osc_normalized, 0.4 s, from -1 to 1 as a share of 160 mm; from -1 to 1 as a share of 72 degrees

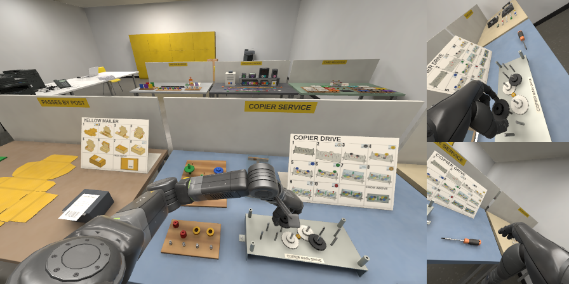R 406 -413 221, 42 2 -91, 91 4 42, 96, tips 15 -12 123, 21 106 124, 4 106 125, -13 107 122, -28 104 102. L 455 68 118, 0 1 -100, -82 57 0, 26, tips 16 -18 124, 15 -74 125, 6 -45 62, -10 -43 56, -22 -42 51. Base. Head 38 30. Camera 82 54 608, 66 53 -52, 62 -79 -2

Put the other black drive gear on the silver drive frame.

[0.000, 0.000, 0.000, 0.000, 0.000, 0.000, -1.00, 0.000, 0.000, 0.000, 0.000, 0.000, 0.000, 0.000, 0.000, 0.000, 0.000, 0.000, 0.000, 0.000, 0.000, 0.000, 0.001, -0.007, -0.039, 0.000, 0.000, 0.000, 0.77, 0.000, 0.000, 0.000, 0.000, 0.000, 0.000, 0.000, 0.000, 0.000, 0.000, 0.000, 0.000, 0.000, 0.000, 0.000, 0.000, 0.000, 0.000, 0.000, 0.000]
